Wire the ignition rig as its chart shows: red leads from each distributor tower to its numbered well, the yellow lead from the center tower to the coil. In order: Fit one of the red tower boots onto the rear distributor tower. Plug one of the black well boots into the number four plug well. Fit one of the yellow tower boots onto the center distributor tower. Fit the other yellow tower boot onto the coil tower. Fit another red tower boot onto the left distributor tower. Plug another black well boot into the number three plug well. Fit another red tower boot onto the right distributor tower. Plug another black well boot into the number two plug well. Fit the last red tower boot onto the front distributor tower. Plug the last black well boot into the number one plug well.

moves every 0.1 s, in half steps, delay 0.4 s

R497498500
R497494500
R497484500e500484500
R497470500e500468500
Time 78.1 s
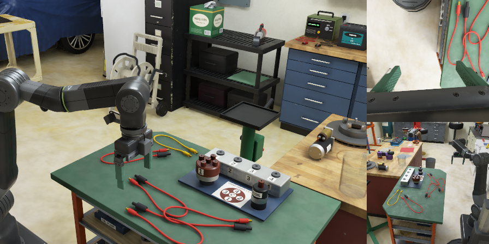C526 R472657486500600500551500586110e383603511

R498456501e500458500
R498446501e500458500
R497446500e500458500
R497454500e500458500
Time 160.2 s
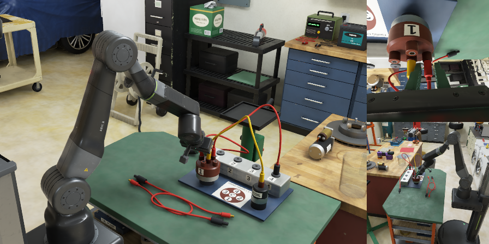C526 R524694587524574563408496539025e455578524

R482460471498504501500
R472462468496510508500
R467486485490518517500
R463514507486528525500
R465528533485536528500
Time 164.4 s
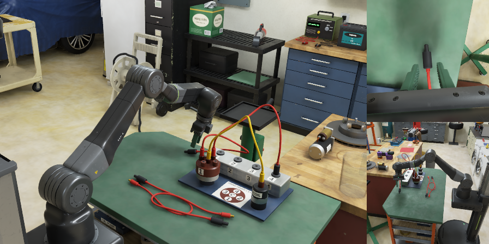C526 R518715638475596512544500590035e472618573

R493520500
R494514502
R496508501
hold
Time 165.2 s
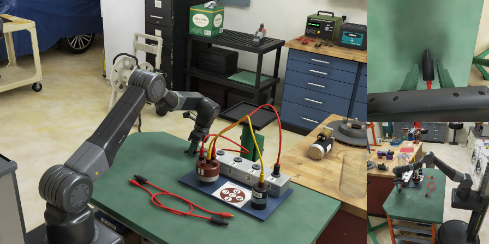C526 R516724639473595513544500590035e472622575

hold
hold
hold
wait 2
R499484498
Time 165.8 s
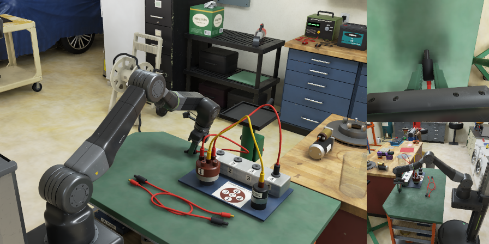C526 R515724639473595513544500590017e472622575

R500468497
R510452493496502495500
R518446487493504490500
R532452482487506482500
R542462477481508477500
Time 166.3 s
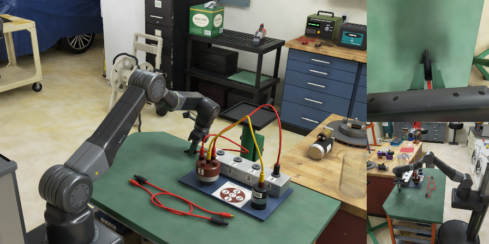C526 R515724639473595513544501590013e472622575

R552468473479510474500
R555466470479510471500
R558462468479512471500
R560458467479512471500
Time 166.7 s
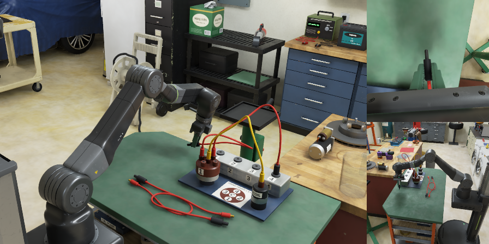C526 R521712636482598507547503588013e470617573

R560454464476510470500
R559454465476510470500
R552462470477510472500
R545474477477510472500
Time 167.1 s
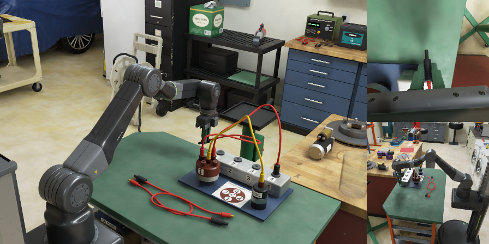C526 R531706631500600494554506584013e469617573

R539488489478508469500
R532498499479504468500
R528508502479502468500
R530510498481502467500
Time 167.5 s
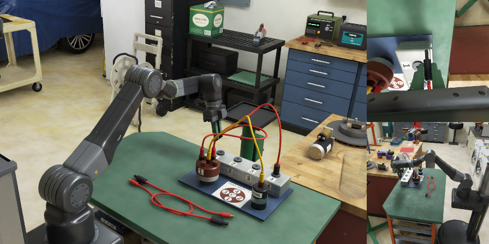C526 R545697624521594474563507578013e470620575

R542504482481504467500
R552494460482506468500
R562482436484510474500
R565474419485512479500
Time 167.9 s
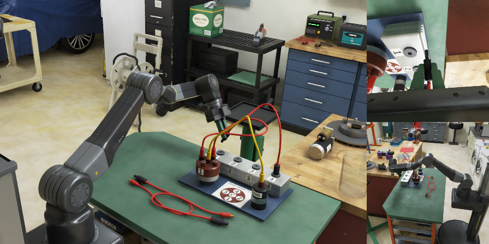C526 R551696624538584461566505575013e470626579

R562468411486514483500
R555470409487516485500
R549476408487516489500
R543486412489514491500
